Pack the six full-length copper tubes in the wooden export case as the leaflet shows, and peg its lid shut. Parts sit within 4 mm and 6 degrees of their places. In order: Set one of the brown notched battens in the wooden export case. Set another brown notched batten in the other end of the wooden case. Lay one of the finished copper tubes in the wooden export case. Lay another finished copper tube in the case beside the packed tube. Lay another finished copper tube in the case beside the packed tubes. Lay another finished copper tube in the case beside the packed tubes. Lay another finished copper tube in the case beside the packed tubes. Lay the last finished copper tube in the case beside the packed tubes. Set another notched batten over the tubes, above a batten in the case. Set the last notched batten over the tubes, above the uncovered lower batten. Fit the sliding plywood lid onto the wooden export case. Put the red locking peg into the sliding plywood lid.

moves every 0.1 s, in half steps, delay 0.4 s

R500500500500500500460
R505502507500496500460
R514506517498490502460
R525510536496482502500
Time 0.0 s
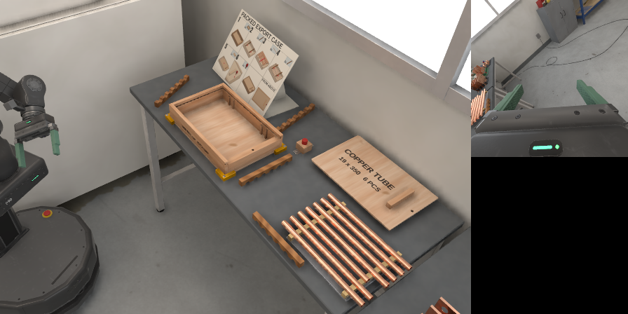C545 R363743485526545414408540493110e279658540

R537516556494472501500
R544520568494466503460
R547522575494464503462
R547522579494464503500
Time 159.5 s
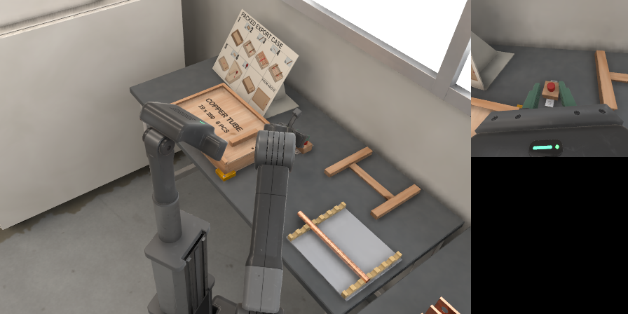C545 R570785565553556564577500436037e530699453

hold
R507508505
R510520512
R513528515
R513528515
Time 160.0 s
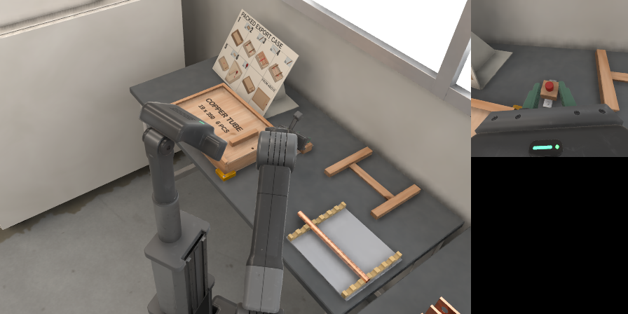C545 R571786565553556564577500436037e531700454

R513524513
R510520509
R505510503
hold
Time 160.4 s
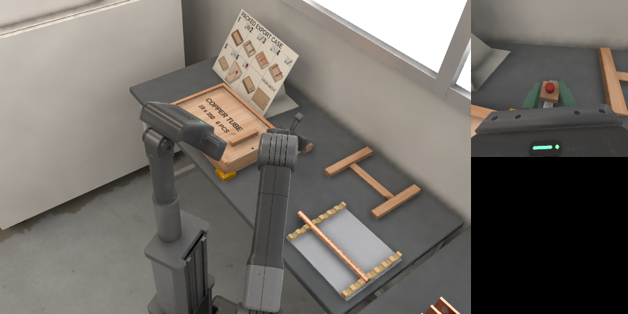C545 R573791568553556564577500436037e532704457

hold
R500498497500500503463
hold
R500498497500500500500
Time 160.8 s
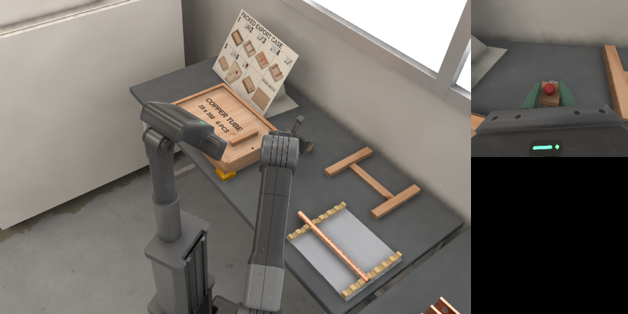C545 R575795570553556564577500436037e534708460

hold
hold
hold
hold
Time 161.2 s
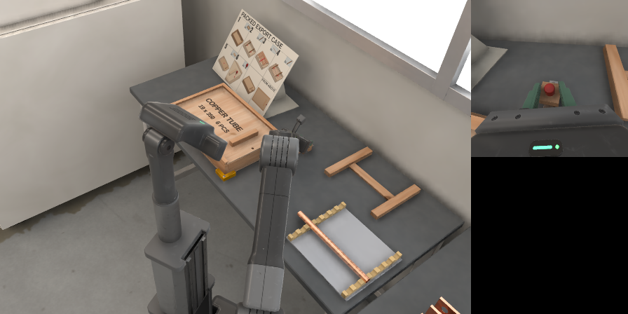C545 R575795570552556564577500436034e534708459

hold
R502482499
R502466499
R500454497
R496450495
R481446490500496500500
R459452482500494500500
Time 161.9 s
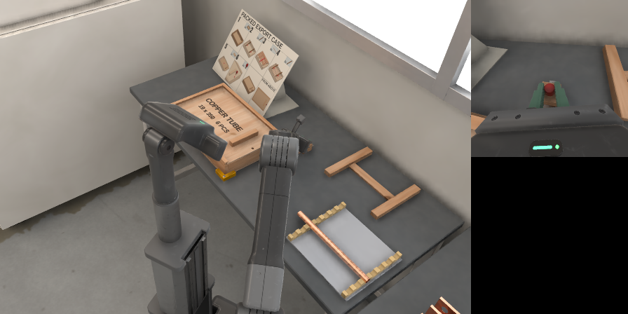C545 R575794570553556564577500436020e533708459

R433464475500490500500
R410480470500486500500
R405488467500486500500
R402492467500484500500
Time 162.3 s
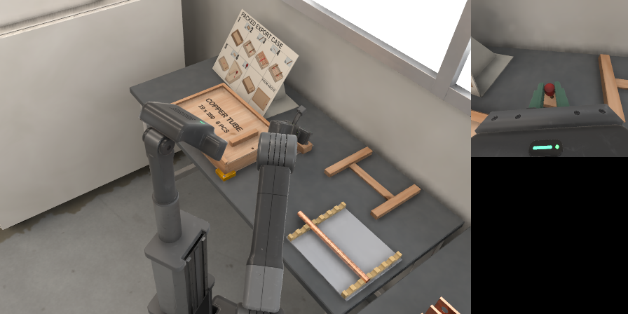C545 R572782569551556565578500438020e530699454

R402496467500484500500
R404496465500486500500
R411496468500486500500
R422496471500486500500
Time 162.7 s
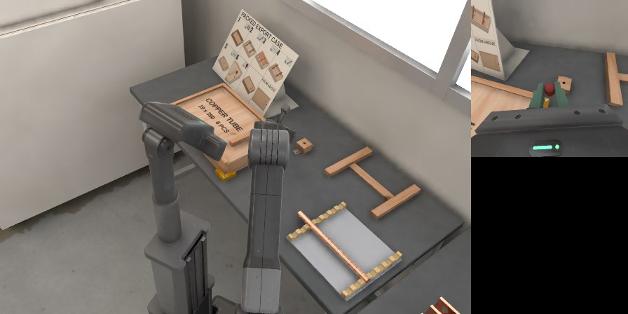C545 R555778564546556569583500444020e524693449

R444496479498490501500
R464498485
R484500493501498502500
hold
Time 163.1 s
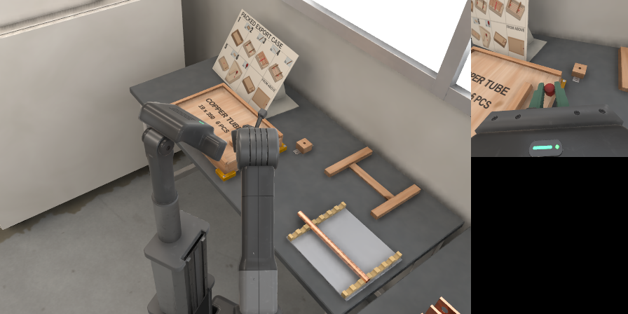C545 R534777557538556574589499454020e517687443

hold
R500496497
hold
R500498497
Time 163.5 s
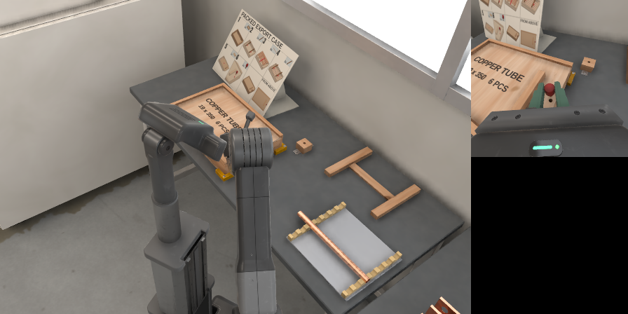C545 R525777554535556575591500458020e514686441

R499500493
R497502490
R495502488499500498500
R497506490
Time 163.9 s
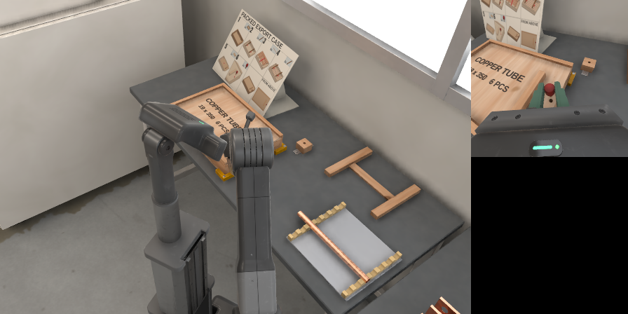C545 R525777554534556575591500458020e514685441

R499508493
R501510494
R501510494
R500510497
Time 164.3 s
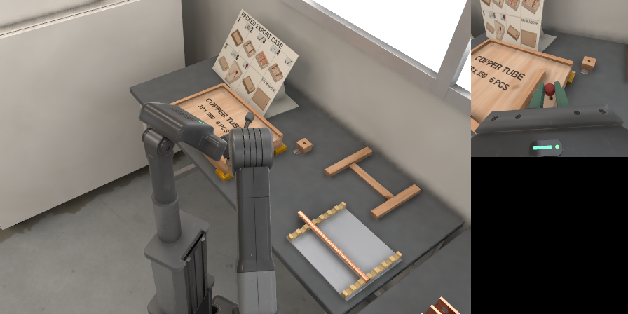C545 R524778553535556575591500458020e514685441

R500510497
R502512496
R502510496
R500510497
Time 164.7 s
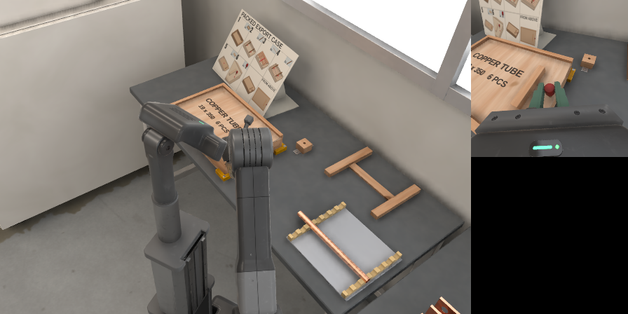C545 R524780552535556575591499458020e514686442

R500508497
R500508497
R500510497
R500510497500500503514
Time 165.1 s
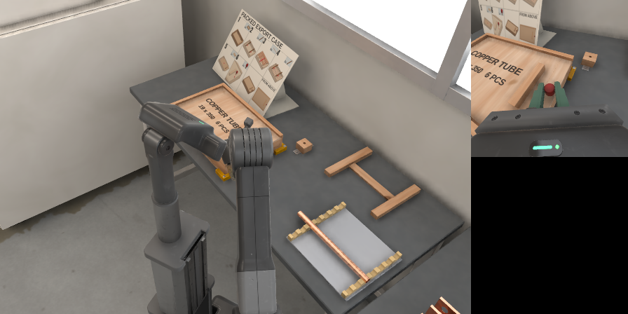C545 R524783552535556575591499458020e514687443

R500506497
hold
hold
hold
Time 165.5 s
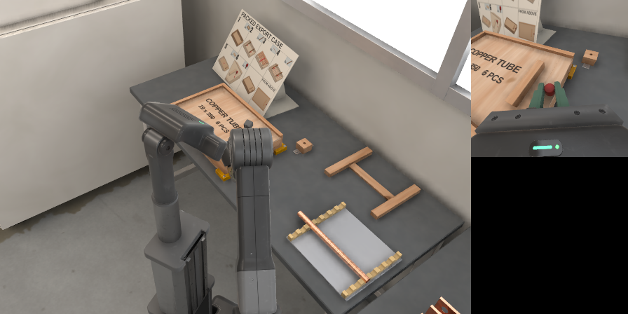C545 R524785552535556575591499458020e514688444

hold
hold
hold
R500486497
